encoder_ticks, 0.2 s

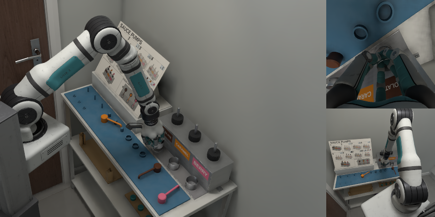R joints 27 47 109 6 12 -13, 535 -234 49, 18 -6 -98, 92 -34 19, 1, tips 0 -5 145, 9 -4 145, 6 9 148, -5 9 148, -8 -4 144. Torso joints 735. Base. Camera -564 -906 1330, 66 39 -64, 57 -82 9
2354,2586,3293,2119,2190,1901,1,0,-5,145,9,-4,145,6,9,148,-5,9,148,-8,-4,144,735,0,0,2048

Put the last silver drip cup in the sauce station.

2354,2585,3296,2120,2185,1900,10,0,8,137,-6,8,133,-7,-13,131,10,-15,127,3,9,134,735,0,0,2048
